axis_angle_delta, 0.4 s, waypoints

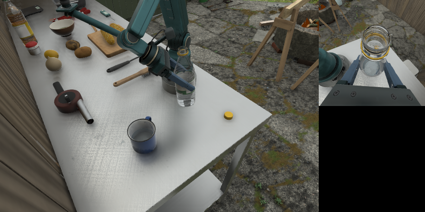R 168 49 158, -16 72 -68, 98 20 -2, 58. Camera 670 66 565, -67 -16 -72, -17 98 -7

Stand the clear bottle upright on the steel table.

position: 3.7 3.1 3.8; rotation: 0.66 -0.06 -0.75 22.9; gripper: 5.5
